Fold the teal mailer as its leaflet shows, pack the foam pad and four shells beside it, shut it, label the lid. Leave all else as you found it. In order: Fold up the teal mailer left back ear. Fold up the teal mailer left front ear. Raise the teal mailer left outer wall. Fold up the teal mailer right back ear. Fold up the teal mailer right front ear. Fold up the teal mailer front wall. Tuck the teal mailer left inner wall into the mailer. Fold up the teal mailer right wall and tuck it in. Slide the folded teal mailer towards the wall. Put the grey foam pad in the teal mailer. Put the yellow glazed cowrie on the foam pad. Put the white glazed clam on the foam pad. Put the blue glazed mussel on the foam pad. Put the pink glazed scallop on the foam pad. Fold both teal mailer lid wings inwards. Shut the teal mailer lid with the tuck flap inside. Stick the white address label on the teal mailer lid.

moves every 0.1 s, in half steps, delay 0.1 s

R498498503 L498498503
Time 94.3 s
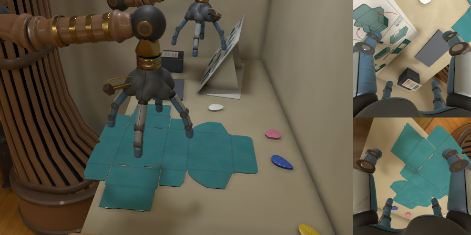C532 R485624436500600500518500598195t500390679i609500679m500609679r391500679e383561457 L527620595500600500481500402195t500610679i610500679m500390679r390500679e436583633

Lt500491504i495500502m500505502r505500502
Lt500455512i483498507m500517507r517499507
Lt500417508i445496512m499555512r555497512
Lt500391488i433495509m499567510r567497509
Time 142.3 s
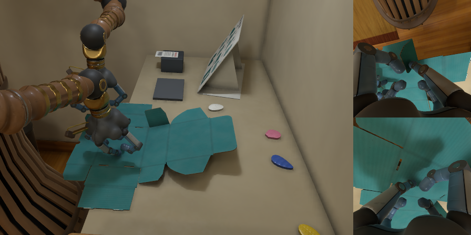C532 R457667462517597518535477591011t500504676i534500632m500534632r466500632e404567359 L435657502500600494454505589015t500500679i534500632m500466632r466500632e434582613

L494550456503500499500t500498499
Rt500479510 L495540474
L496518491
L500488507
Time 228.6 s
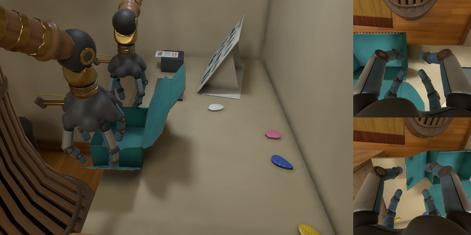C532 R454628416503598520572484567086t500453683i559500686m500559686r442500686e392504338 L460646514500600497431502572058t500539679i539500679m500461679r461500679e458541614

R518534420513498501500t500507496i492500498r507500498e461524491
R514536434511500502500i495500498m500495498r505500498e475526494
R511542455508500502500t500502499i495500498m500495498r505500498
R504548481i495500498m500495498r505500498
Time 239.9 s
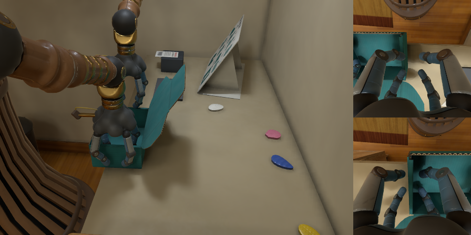C532 R459658449501600500572500569057t500462679i538500679m500538679r462500679e431540362 L460646513500600497431503572059t500539679i539500678m500461679r461500679e458541614

R500434481 Li512501506
R499458460
R498490464 Lm497486505
R498518487 Li512501505
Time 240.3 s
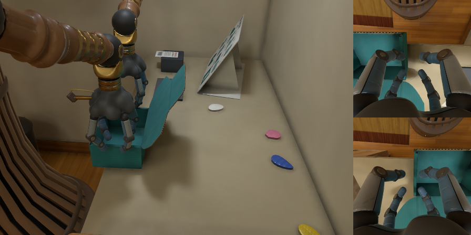C532 R459643445501600499572500569057t500462679i539500679m500538679r461500678e428528356 L460646513501600496431503572058t500539679i538500679m500461679r461500679e458541614

R500532500
R501532503 Li513501505
R500530500m501502501
Ri502503503 Li513501505
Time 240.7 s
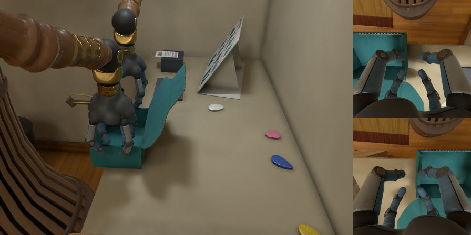C532 R459646444501600501572499569055t500462679i537498676m498536677r461500679e427530356 L460646513501600496431503572059t500539679i538500679m500461679r461500679e458541614

R500526493i503504504m503505503
Ri504504505m504505504 Li514502505m498488504
Ri505505505m505506505
R499514495i506505505 L500518504
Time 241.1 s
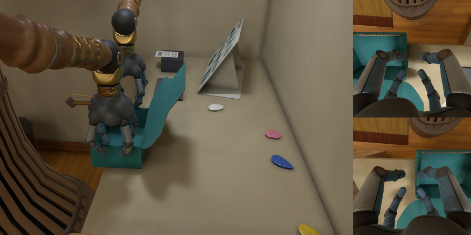C532 R458647444500600502572498569055t500462679i536498676m497536676r461500679e426530355 L460646513501600496431503572059t500539679i538499679m500460679r461500679e458541614

R499498495i506506505m506507505 L501502503i514503505
R498486496i506505504m505507504 L500488500i513503504
R496474500i505504503e510480503 L497476498m497492502
R493476489i501500500m500501500e500474496 L496478514i501500500m500502499
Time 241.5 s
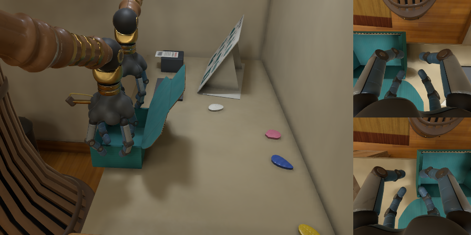C532 R459645443500600501572500569060t500462679i541503681m502541681r461500679e426529355 L461645514500600498431501572068t500539679i547501683m499452683r461500679e459541613

R494488471i497497498m498497498 L495490535i491499497m501509497
R495500462m497496497 L496500545i489499496m502511497
R497504458 L499504544500502500500i491499496m502508497e486488531
R499522471i499499499m499499499 L500522531i495499498e490500517
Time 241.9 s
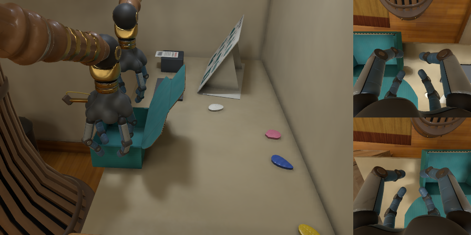C532 R458642437500600500572500569059t500462679i540501680m501540680r461500678e423524352 L460642519500600500431500572063t500539679i544501681m499457681r461500679e458538618

R499544490 L500544512m500502499e494522499
R497556501 L499558502e495536490
R499554502 L497556501e496534488
R497536512500500500500 L497536493e500522484
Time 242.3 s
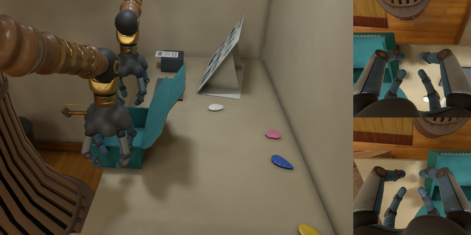C532 R458650433500600500572500569058t500462679i539500679m500539678r461500679e421528351 L461650523500600500432500573059t500539679i539500679m500461679r461500679e456541619

R497514524 L495514481
R499502529 L498504476
R499502532 L498504473
R508504528i505505501m505505502 L508504475m505494502
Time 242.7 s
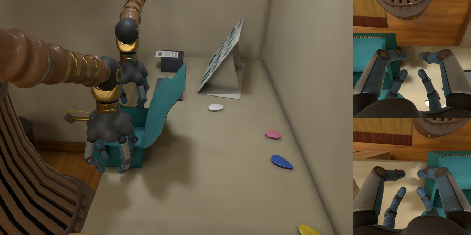C532 R458655436500600500573500569053t500462679i534496678m496534677r461500679e422532354 L461655520500600500431500573053t500539679i535505678m496466678r461500679e456544616

R521504520i509505502m505509503 L521504477i508494503m506490503
R537504516i511511503m506513504 L538504479i511492503m507487504
R550504514498502499500i513512504m507515505 L551504477i513490504m508484504e519494465
R557502511i514514504m509517505 L559504475503502499500i514489504m509482505
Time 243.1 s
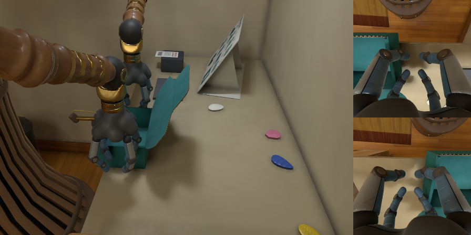C532 R462655437500600501573500569048t500462679i531491676m492529676r461500679e424533355 L465655518500600499432500573049t500539679i531510676m493471676r461500679e457545615

R558502512i516515504m510518505e541504529 L561504476i516487504m510481505
R557502514497502501500i517516504m511519504e542502530 L559504475i517486504m511479505
R556502515i518513504m512520504e543506533 L559504475503502499500i518485504m512477505
R556502515498502499500i519514504m513520504e540504531 L559502472i519484504m513476505
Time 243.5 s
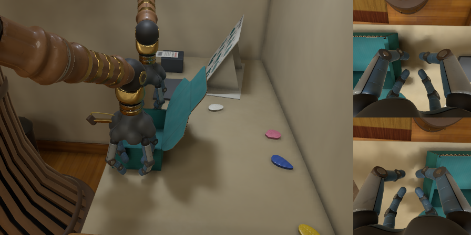C532 R475655434500600501573500568051t500462679i533494677m494532677r461500679e428532357 L479655517500600499432501574050t500539679i532508677m494469677r461500679e459543611

R557502518498502499500i519515504m514521504 L557502471i519484504m514476505
R548502522i519515504m515522504 L545502471i520483504m515476504
R535502523i519516504m515523504 L530502474503502499500i520482504m516477504
R517500518i519517503m516523504 L514496492i521481503m516477503
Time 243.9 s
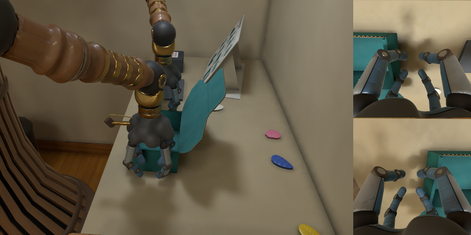C532 R487655432500600501574499567053t500462679i536496678m496534678r461500679e432532360 L492655516499600499433500574055t500539679i534505678m497465678r461500679e461542607

R505498508i518518503m516524504 L501486517i520481503m516477503e504482505
R496492500496500500500i516515502 L487456534503500499500i518484502e499464529
R492484493 L470424545503498499500i513489501m509487501e492452549
R489472484i506508500m508507500 L452422564503486499500i506496500m508494500e477450573
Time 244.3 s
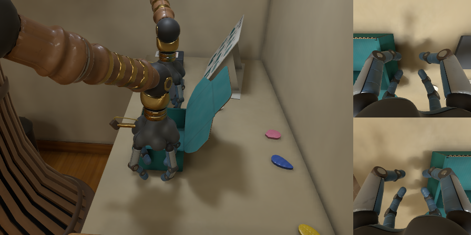C532 R489655430500600501574499567068t500462679i547509681m508550681r461500679e432531360 L494651521500600499433501574070t500539679i548489681m508450681r461500679e460539612

R485462475i497497499m494492499 L437440586503474499500i494504500m496506500e462462587
R481452477i488491498m490484498 L428456599502466501500i487510499m490515499e446476593
R479446480500498500500i487489498m489484497 L426462603501462503500i486511498m489516498e433478600
R472446488500494500500i490490498m492489498 L423466605501460503500i490511498m491512498e425478597
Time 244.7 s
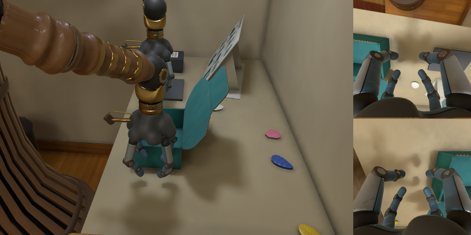C532 R487647426500600500574500567069t500461679i549510680m508550681r461500679e428525356 L482638538501600500421501562071t500539679i549489681m509449681r461500679e451530631

R467448496499488502500m496495499 L423468605502460501500e417476595
R461448502499484502500i497496500 L421466604502460501500
R459448506500482500500 L423464605501460503500
R458452507500482500500e487458490 L423466605501460503500
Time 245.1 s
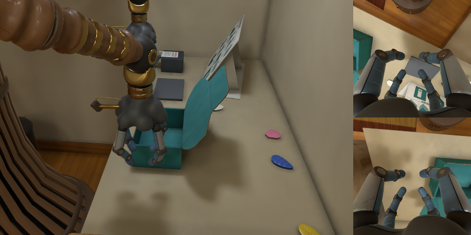C532 R480636424500600500569500573058t500461679i540501679m500539679r461500679e423515351 L466630560501600500407501536059t500539679i540500679m500460679r461500679e432525653

R458452507499482502500e491456495 L422468602501460503500e382466576
R464458506501484503500 L435474585501468503500
R474470505502488501500 L451480562502476501500
R487486502 L472488535502486501500
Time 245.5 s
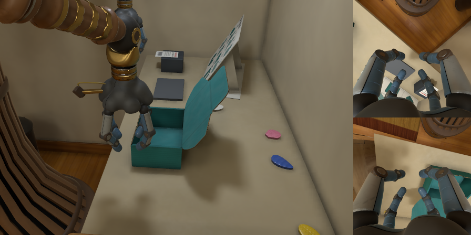C532 R471625426500600500558500581058t500462679i539500679m500539679r461500679e419506349 L450623581501600499400501508059t500539679i539500679m500461679r461500679e406519670

R497496498
R499500497499500502500
L500500500
L497498501
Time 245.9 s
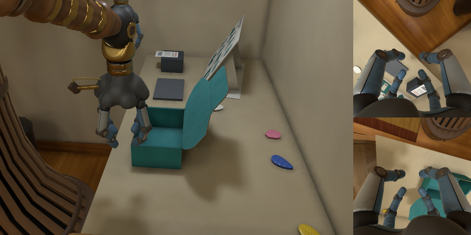C532 R470623426500600500556500583058t500462679i539500679m500539679r461500679e419505349 L447622585500600500400500502059t500539679i539500679m500461679r461500679e400517672

B504499499
B512495497
B522491495
B531488493
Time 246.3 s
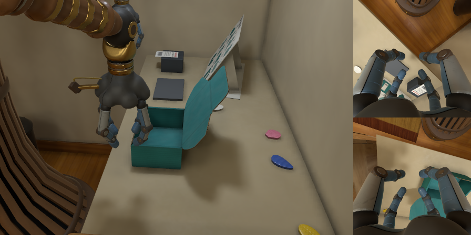C532 R471623425500600499556500583058t500462679i539500679m500539679r461500679e420505348 L448622585501600500400501503059t500539679i539500679m500461679r461500679e403517671

B538485491
B542483490
B544482489
B543482489
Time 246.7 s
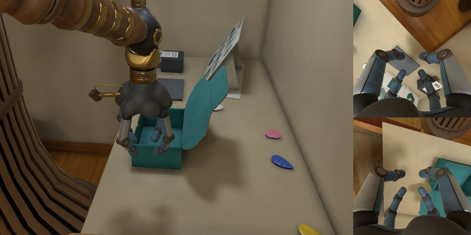C532 R486624415500600500559500581058t500462679i539500679m500539679r461500679e432505340 L468622576500600500400500505059t500539679i539500679m500461679r461500679e423517664

B540483490
B535486492
B528489494
B520492495
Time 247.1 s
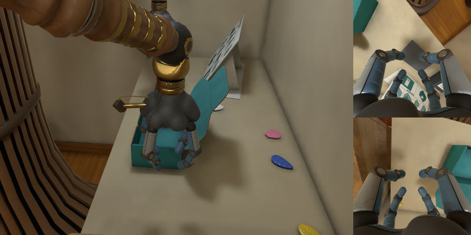C532 R501624404500600500561500579058t500462679i539500679m500539679r461500679e445505330 L487622565500600500400500508059t500539679i539500679m500461679r461500679e446517655

R495496504 B510496497
hold
hold
R496500502 L496502502 B500500500
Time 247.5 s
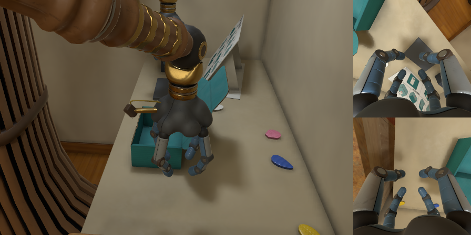C532 R505624400500600500562500579058t500462679i539500679m500539679r461500679e448504327 L493622561500600500400500509059t500539679i539500679m500461679r461500679e452517652

R502514501e507518504 L503514499e507516497
R505532499e505534503 L505532499e507532497
R503542499e503544502 L503542499e504544498
R498542499e502544501 L498540499e503544499
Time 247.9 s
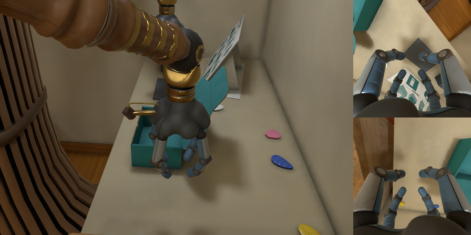C532 R505627401500600500562500579058t500462679i539500679m500539679r461500679e449508327 L493626562500600500400500509059t500539679i539500679m500461679r461500679e453521652

R495534501e502538501 L495534501e501538498
R495520501 L495520501
hold
hold
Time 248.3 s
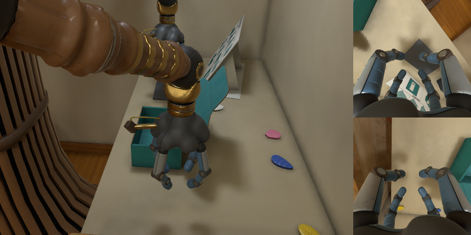C532 R505634401500600500562500579058t500462679i539500679m500539679r461500679e449516327 L493633562500600500400500509059t500539679i539500679m500461679r461500679e453528652

hold
hold
hold
Lt500503501i505500502m500497501r494500502
Lt500520505i521500505m500480504r468500506
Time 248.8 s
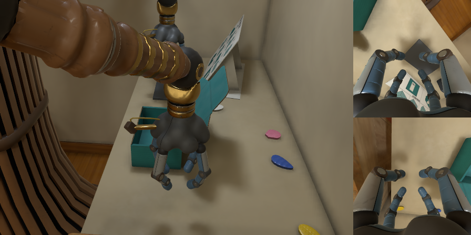C532 R505635401500600500562500579058t500462679i539500679m500539679r461500679e449516327 L493633562500600500400500509059t500539679i539500679m500461679r461500679e453528652

Lt500545506i571500499m500455505r431500500
Lt500555501i584500489m500441500r407500481
Lt500549495i572500481m500448495r425500475
Lt500530494i538500483m500468494
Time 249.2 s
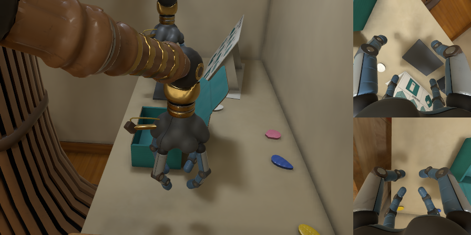C532 R505635401500600500562500579058t500462679i539500679m500539679r461500679e449516327 L493633562500600500400500509157t500589684i611500679m500412684r384500677e453528652

Lt500515496i517500490r483500488
Lt500505498i513500490r493500494
Li512500491
R521494496501514498500t500494500i506500500m500505500r494500500 L503490502500498500500t500489500m500505500r498500498
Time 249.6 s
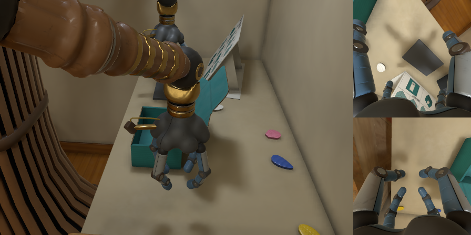C532 R505635401500600500562500579058t500462679i539500679m500539679r461500679e449516327 L493633562500600500400500509195t500610679i639500663m500391679r356500659e453528652

R566484488502540497500t500490500i510500500m500509500r490500500 L511476504500494500500t500486500m500511500
R600486486502558497500e533522515 L511486504500494500500
R615502483503562495500e548530524 L507520504t500493499m500510499
R620514484503560495500e552536529 L503532502500498500500t500495500m500510499
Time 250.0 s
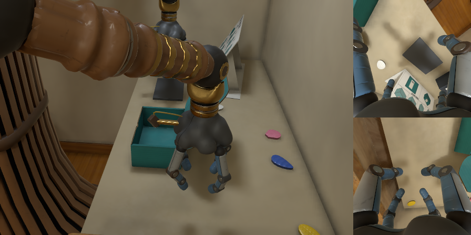C532 R521633398502600501583498555075t500452679i547500679m500547679r453500679e452518329 L495631562500600500400500506176t500596679i646500658m500401680r354500658e453527652

R621514482503560495500e555538533 L500518500t500496500m500510500
R619510481503558495500e554536535 Lt500495500m500504500
R619508481501556494500e559536542 Lt500498500
R621504482501554494500e560534548 Lt500501500i499500501m500506500r502500502
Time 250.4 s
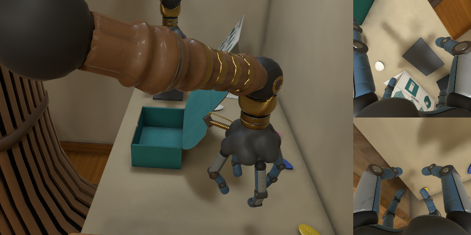C532 R548636394504600502599495513077t500452679i549500679m500548679r452500679e464526336 L496635562500600500400500505160t500590679i646500658m500411679r354500658e453530651

R621502482501552491500e564526553 Lt500502500i500500499m500501500r500499500
R621506482500550493500e566530561 Lt500497500m500502500r500500499
R622506483501548494500e570530570 Lt500495500i500500499m500504500r501500500
R605510484500542493500e565526570 Lt500497500m500500499r499500499
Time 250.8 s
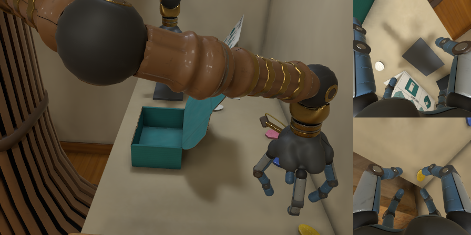C532 R575637390507600501596493474077t500452679i549500679m500548679r452500679e477533347 L495635563500600500400500505157t500590679i642500661m500413679r355500658e453530651

R574520489500532493500e549528558 Lt500498500m500503500r499500500
R542518493499520495500 Li503500497m500498500r499500499
R514508497 Li503500498
R506502494m501506500
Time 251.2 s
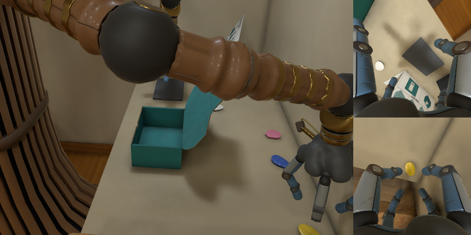C532 R589641389510599499588491453071t500452679i549500679m499543678r452500679e487537358 L495635563500600500400500505153t500587679i640500663m500415679r354500658e453530651

R503500495500500500500m501507500 Li505500496r496500496
Rm501509500 Li505500496r495500496
Rm501510501
R503498495m501511501 Lr496500496
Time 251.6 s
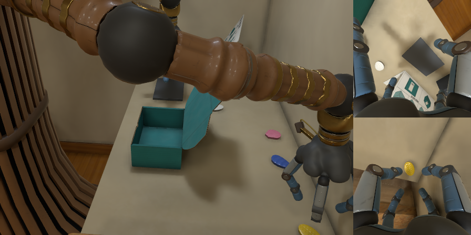C532 R590641389512599499587489453071t500452679i549500679m499543678r452500679e487537358 L495635563500600500400500505153t500587679i645500659m500414679r356500660e453530651

Rm501512501 Lr499500499
Rm501512501 L499498497
Rm502513501
hold
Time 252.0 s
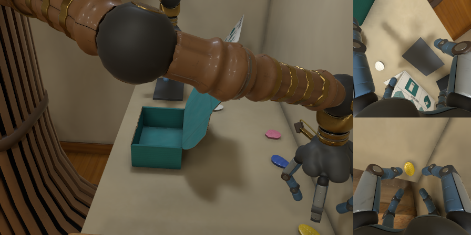C532 R589641389512599499587489453074t500452679i549500679m499545678r452500679e487538358 L495635562500600500400500505153t500587679i646500658m500414679r354500657e453530651

Rm502513501
Rm502513501
R506502494m502513501 L498504499
R505530491m502513501 L497532501
R506564490501496505500m502513501 L497564501
R505584491502494508500 L499580502e506548490
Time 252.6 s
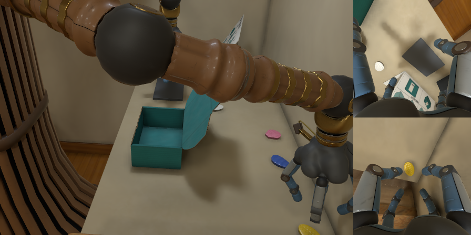C532 R589643388514599498587487452078t500452679i549500679m499549679r452500679e486539358 L495637563500600500400500505153t500587679i646500657m500414679r354500658e453532651

R506580494 L499578502
R505568496500494507500m505507500e521542546 L499572502
R505556496e523534547 L497566501
R505540499m506506499 L496556502
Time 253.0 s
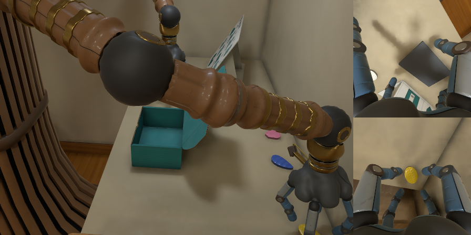C532 R589659387514599499587487453081t500452679i549500679m497552680r452500679e487549362 L495655563500600500400500505153t500587679i646500657m500414679r354500658e454543649

R505526499m506505499 L497546501
R505516499m507505499 L498532499
Rm507505500 L501522498
L499512497
